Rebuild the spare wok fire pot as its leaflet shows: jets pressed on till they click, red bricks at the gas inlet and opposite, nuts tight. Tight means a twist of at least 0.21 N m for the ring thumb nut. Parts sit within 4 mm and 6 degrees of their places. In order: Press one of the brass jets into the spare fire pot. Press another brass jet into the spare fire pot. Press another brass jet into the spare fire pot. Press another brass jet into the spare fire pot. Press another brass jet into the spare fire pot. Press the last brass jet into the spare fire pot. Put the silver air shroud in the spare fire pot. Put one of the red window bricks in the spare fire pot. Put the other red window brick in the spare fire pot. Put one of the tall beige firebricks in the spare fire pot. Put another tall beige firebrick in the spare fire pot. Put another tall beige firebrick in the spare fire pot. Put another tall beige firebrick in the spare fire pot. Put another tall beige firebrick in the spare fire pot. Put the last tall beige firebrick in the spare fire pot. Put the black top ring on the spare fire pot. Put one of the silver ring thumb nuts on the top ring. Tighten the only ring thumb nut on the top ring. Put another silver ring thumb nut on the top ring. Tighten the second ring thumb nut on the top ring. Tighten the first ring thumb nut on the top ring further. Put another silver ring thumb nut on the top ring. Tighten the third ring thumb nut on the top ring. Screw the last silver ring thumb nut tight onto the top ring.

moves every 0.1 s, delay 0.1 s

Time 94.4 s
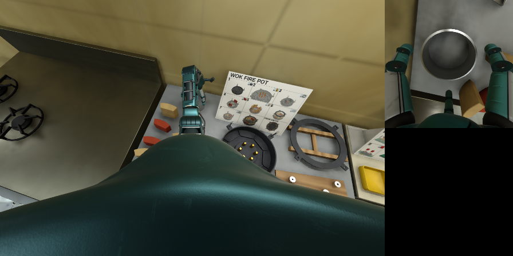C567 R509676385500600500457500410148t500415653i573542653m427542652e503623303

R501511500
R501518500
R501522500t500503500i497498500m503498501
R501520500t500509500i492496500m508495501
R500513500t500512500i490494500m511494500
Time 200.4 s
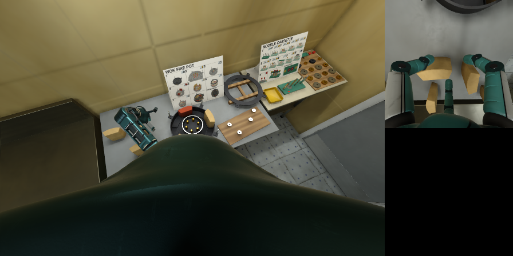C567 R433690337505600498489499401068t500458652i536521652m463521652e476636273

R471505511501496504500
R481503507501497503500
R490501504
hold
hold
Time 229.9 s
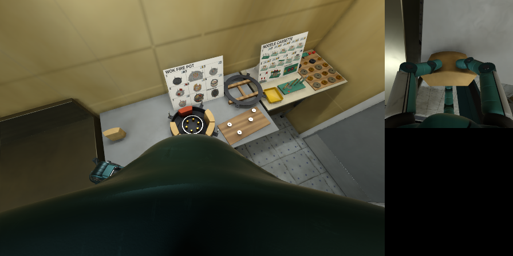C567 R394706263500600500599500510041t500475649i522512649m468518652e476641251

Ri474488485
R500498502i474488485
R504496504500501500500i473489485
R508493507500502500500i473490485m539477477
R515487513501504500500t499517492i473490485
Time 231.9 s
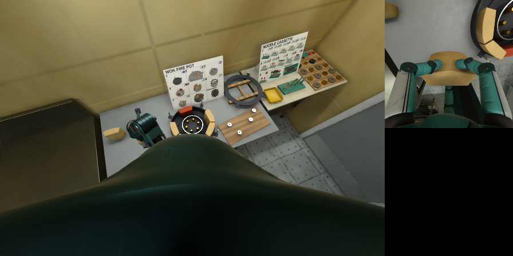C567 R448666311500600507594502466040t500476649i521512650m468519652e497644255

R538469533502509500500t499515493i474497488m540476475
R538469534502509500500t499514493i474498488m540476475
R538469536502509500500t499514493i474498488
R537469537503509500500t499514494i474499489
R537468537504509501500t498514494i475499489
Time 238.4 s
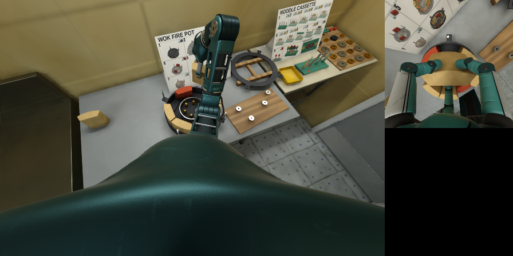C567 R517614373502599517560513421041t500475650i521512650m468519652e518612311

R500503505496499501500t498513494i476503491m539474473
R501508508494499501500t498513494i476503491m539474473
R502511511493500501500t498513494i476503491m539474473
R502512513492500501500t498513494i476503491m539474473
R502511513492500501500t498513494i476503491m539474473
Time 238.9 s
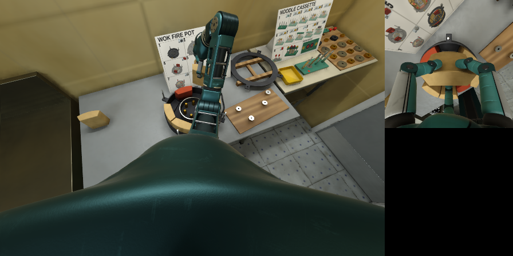C567 R517619377500600508561506421041t500475650i521512650m468518652e518610313

R502509510493500501500t498513494i476503491m539474473
R501506507495499501500t498513494i476503491m539474473
R500502503t498513494i476503491m539474473
Rt498513494i476503491m539474473
Rt498513494i476503491m539474473
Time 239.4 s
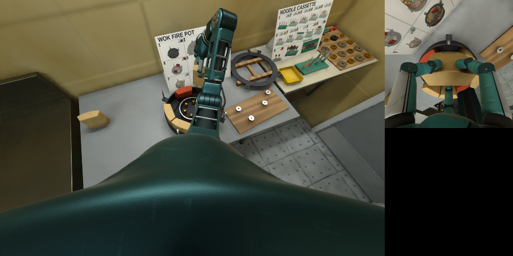C567 R518624381499600498562499421041t500475650i521512650m468518652e519605316

Rt498513494i476503491m539474473
R500497499t498513494i476503491m539474473
Rt498513494i476503491m539474473
Rt498513494i476503491m539474473
Rt498513494i476503491m539474473
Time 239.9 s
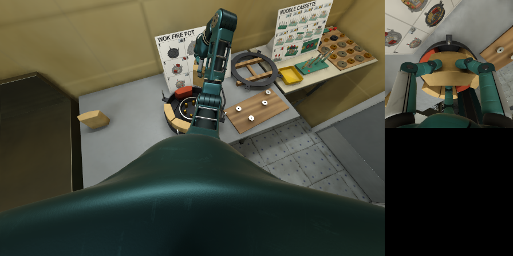C567 R518624381499600498562499421041t500475650i521512650m468518652e519605316

Rt498513494i476503491m539474473
Rt498513494i476503491m539474473
Rt498513494i476503491m539474473
R500500499499501500500t498513494i476503491m539474473
R500503499t498513494i476503491m539474473
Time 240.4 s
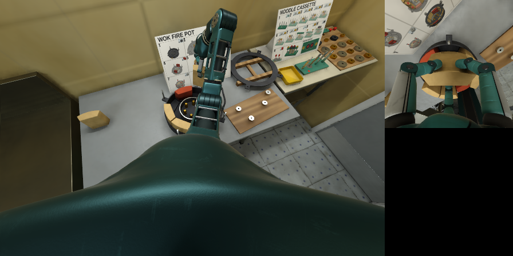C567 R518624381499600498561499421041t500475650i521512650m468518652e519605316

R500510499t498513494i476503491m539474473
R500517499500500499500t498513494i476503491m539474473
R500523499t498513494i476503491m539474473
R500526499t498513494i476503491m539474473
R500527499t498513494i476503491m539474473
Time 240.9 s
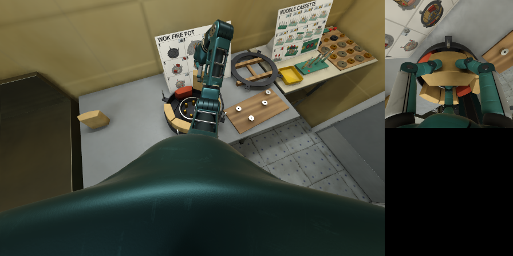C567 R518633381500600498561498421041t500475650i521512650m468518652e518609313

R500527499t498513494i476503491m539474473
R500525499t498513494i476503491m539474473
R500523499t498513494i476503491m539474473
R500518499t498513494i476503491m539474473
R500513500t498513494i476503491m539474473
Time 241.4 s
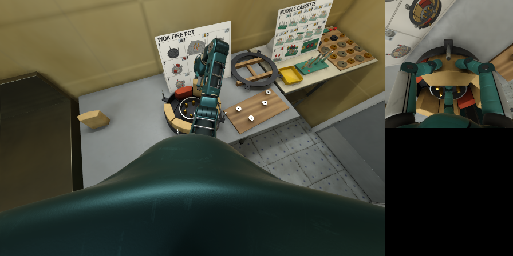C567 R518648381500600497561498421041t500475650i521512650m468518652e517615309

R500508499t498513494i476503491m539474473
R500504499t498513494i476503491m539474473
R500500499t498513494i476503491m539474473
Rt498513494i476503491m539474473
Rt498513494i476503491m539474473
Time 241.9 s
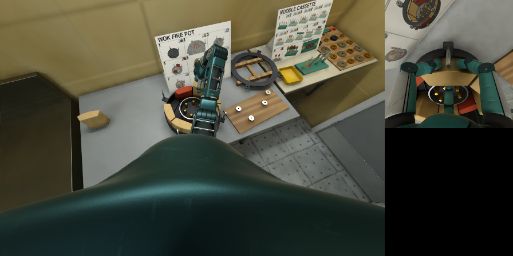C567 R518652381500600498561498421040t500475650i521512650m468519652e517617307

Rt498513494i476503491m539474473
Rt498513494i476503491m539474473
Rt498513494i476503491m539474473
R500500500t499510496i483499494m531479482
R500499500t500503498i494500498m512492496
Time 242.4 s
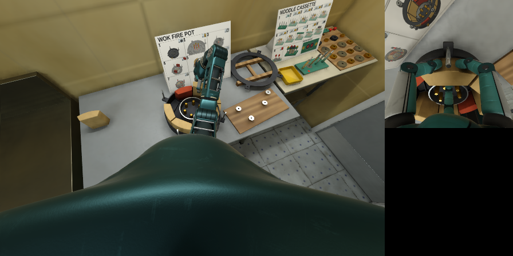C567 R518652381500600498561498421040t500475650i521512650m468519652e517617307

Rt500499500i501500500m500500501
R500498500t500499500i501501500m499500500
R499497499t500498500i502501500
R499493499t500498500i502501500m500500499
R500487499t500492501i507504501m497502500
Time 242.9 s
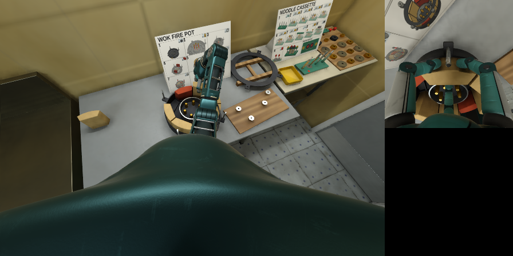C567 R518651381500600498561498421046t500473650i523513650m465520652e517617308

R500477499t500488502i511506502m495503500
R499468499t500490502m496502500
R495461499i505503501m499500500
R490460497500499500500t500496500i504503500m499500500
R480467493500497500500t500496500m501500500
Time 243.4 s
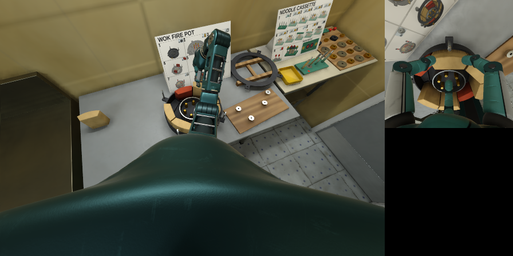C567 R517636381500600498561498421065t500461652i534519652m461522652e517612311

R470477490500495500500i503502500m502499500
R458489487500494500500
R451498484499493500500
R446504482499492500500
R445505482500492501500
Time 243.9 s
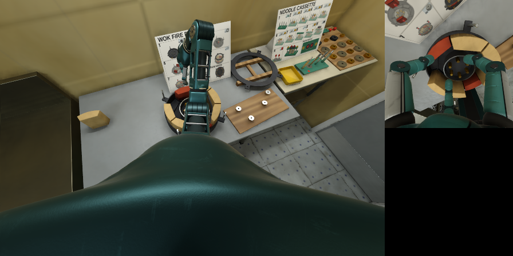C567 R497628374500600498569498427069t500457652i537521652m463522652e509612312

R445505482500492501500
R446505482500492501500
R446506483500492500500
R445506483500491500500
R445505482500492501500
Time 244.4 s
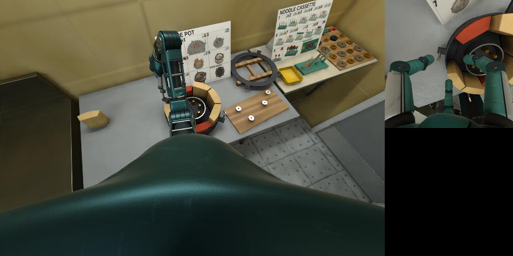C567 R469631365500600499579499438069t500457652i537521652m463521652e494617307

R445505482500492501500
R445505482500492500500
R445505482500492500500
R445505482500492501500
R446505483500492501500
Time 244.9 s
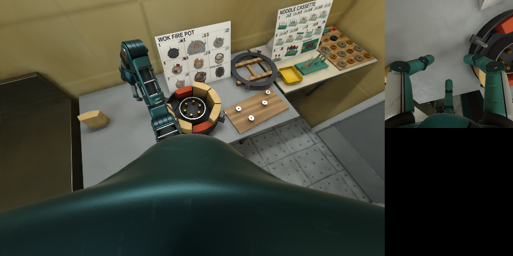C567 R440634356500600499587499450069t500457652i537521652m463521652e478618302

R446505482500491501500
R446505482501492501500
R446505482501492501500
R445505482500492500500
R445504483500492500500
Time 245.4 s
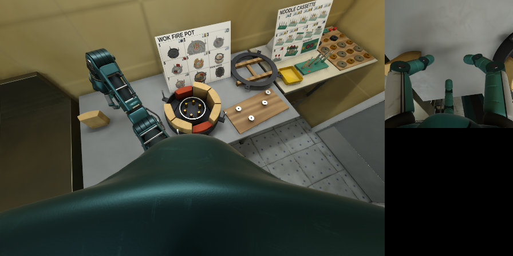C567 R412637346500600499593500464069t500457652i537521652m463521652e464615297

R446505483501492501500
R447505482501492501500
R448505482501492501500
R454503485501493501500
R462503488500494501500
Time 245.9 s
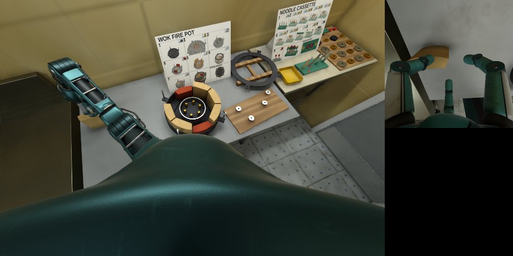C567 R384639337501600500597499478069t500457652i537521652m463521652e450605293

R473502492500496501500
R483501495
R493500498501499501500
hold
hold
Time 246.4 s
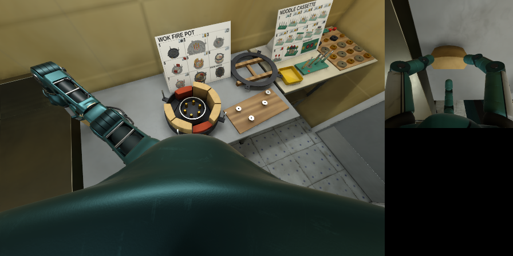C567 R374640334500600500598500483069t500457652i537521652m463521652e442596292

hold
R500500501
hold
hold
hold
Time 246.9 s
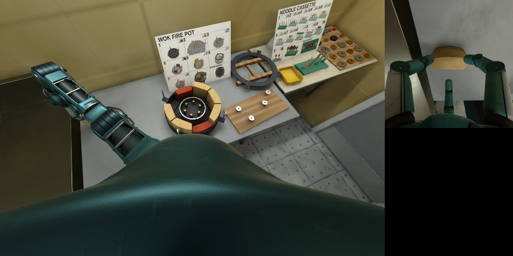C567 R374640334500600500599500483069t500457652i537521652m463521652e442596292

hold
hold
R500500501
hold
hold
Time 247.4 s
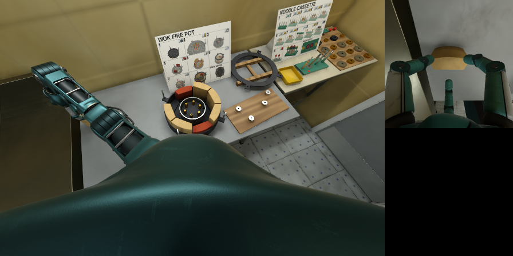C567 R374640334500600500599500483069t500457652i537521652m463521652e442596292

hold
R500504500
R500509500
R501516500499500500500
R500521500
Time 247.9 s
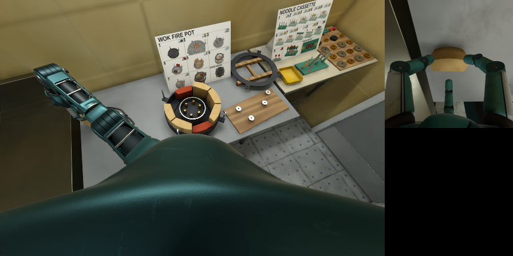C567 R374642334500600500599500483069t500457652i537521652m463521652e443597292

R500523500
R500521500
R500515500
R500509500500501501500t500502500i498499500m502499500
R501504500t500508500i493496500m507496500
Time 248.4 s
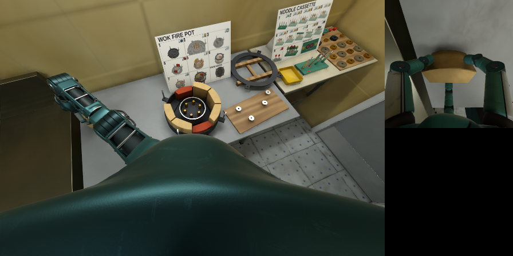C567 R374652334500600499598500483069t500457652i537521652m463521652e443598291

Rt500511500i490494500m510494500
Rt500511500i490494500m510494500
Rt500502500i497498500m503498500
Rt500511496i485491494m517490493
Rt500523490i472484485m531482483
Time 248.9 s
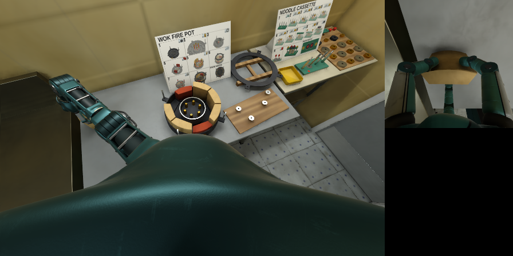C567 R374653334499600499598501482050t500467652i528516652m470517653e444599291

Rt500528486i466480478m537478476
Rt500525488i469482481m539478476
R499499500t500520491i473485484m539477477
R499499501t500518492i474486485m539477477
R499499502i473487485
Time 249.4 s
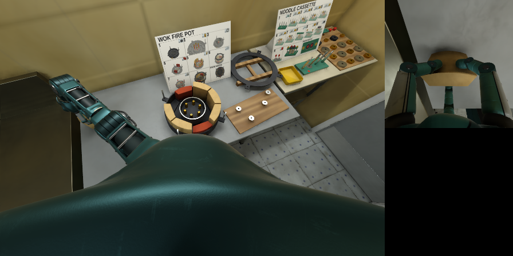C567 R374653334500600499598500482041t500476649i521512649m468518652e444599291

R499499503i473487484
Ri473488484
R499498501501499500500i473489484
R500494498501497500500i473489484m540477476
R502489495501494500500t499517492i473490485
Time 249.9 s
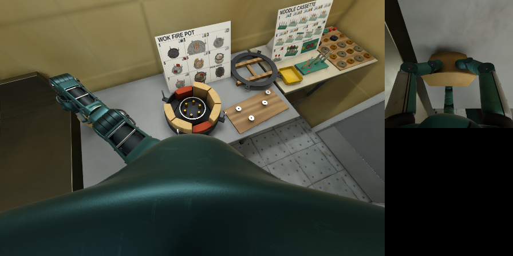C567 R373653335500600499599500483040t500476649i521512650m468519652e443597292

R504479490500489501500t499517492i473490485
R506470485500484501500t499517492i473491485
R509458480500479500500t499517492i473492485
R510452476500475499500t499516492i473492485
R510450474500472500500t499516492i473492485
